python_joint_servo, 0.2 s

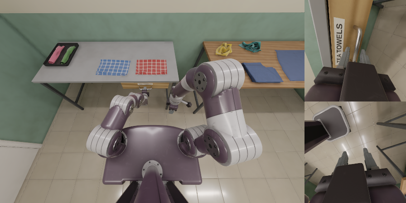R joints -12 -9 60 109 0 19 -67, 303 -137 943, 1 0 -100, 98 -18 1, 50. L joints -17 93 35 34 21 -48 -97, 630 76 708, 91 0 -42, -42 1 -91, 34. Torso joints 756. Base. Head 0 62. Camera 7 0 1613, 47 0 -88, 0 -100 0
right.servo_j([-0.215, -0.158, 1.046, 1.906, -0.006, 0.339, -1.169])
right.gripper.move(0.050)
left.servo_j([-0.295, 1.615, 0.614, 0.586, 0.359, -0.830, -1.700])
left.gripper.move(0.034)
torso.move(0.756)
base.move(0.000, 0.000, 0.000)
head.move(0.001, 1.083)

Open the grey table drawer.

left.servo_j([-0.286, 1.683, 0.547, 0.537, 0.363, -0.782, -1.719])
